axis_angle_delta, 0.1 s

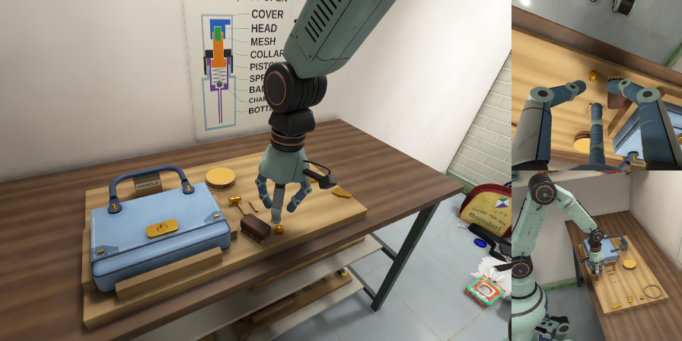R 349 37 96, 0 0 -100, 17 99 0, 36, tips 0 -26 146, 22 13 147, -22 13 146. Base. Camera 12 278 462, 73 -40 -56, -45 -89 4

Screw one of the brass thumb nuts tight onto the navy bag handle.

position: -0.1 -0.5 -0.2; rotation: -0.37 -0.07 0.93 0.6; gripper: 3.6; index: 0.1 0.0 0.0; middle: 0.0 0.1 0.0
